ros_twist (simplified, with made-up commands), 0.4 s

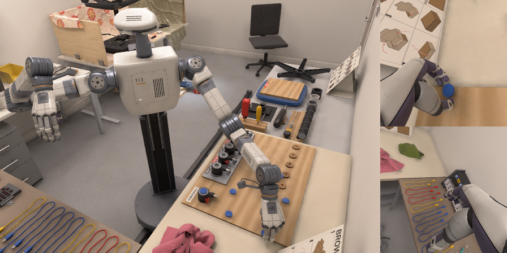R 380 -365 416, 0 0 -100, 100 0 0, 96, tips 15 -12 123, 21 106 124, 4 106 125, -13 107 122, -28 104 102. L 743 306 30, 0 0 -100, -97 23 1, 36, tips 15 -21 124, 24 -72 125, 6 -72 125, -10 -40 66, -21 -39 60. Base. Camera 1268 -71 959, -80 17 -58, 25 97 -5

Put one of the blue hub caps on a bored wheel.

right_twist: {linear: {x: 0.000, y: 0.000, z: 0.000}, angular: {x: 0.00, y: 0.00, z: 0.00}}
right_gripper: {position: 0.096}
right_thumb: {thumb_x: 0.000, thumb_y: 0.000, thumb_z: 0.000}
right_index: {index_x: 0.000, index_y: 0.000, index_z: 0.000}
right_middle: {middle_x: 0.000, middle_y: 0.000, middle_z: 0.000}
right_ring: {ring_x: 0.000, ring_y: 0.000, ring_z: 0.000}
right_little: {little_x: 0.000, little_y: 0.000, little_z: 0.000}
left_twist: {linear: {x: 0.001, y: 0.001, z: -0.010}, angular: {x: 0.00, y: 0.00, z: 0.00}}
left_gripper: {position: 0.010}
left_thumb: {thumb_x: 0.000, thumb_y: -0.013, thumb_z: 0.001}
left_index: {index_x: 0.000, index_y: 0.013, index_z: 0.000}
left_middle: {middle_x: 0.000, middle_y: 0.012, middle_z: 0.000}
left_ring: {ring_x: 0.000, ring_y: 0.000, ring_z: 0.000}
left_little: {little_x: 0.000, little_y: 0.000, little_z: 0.000}
cmd_vel: {linear: {x: 0.000, y: 0.000}, angular: {z: 0.000}}
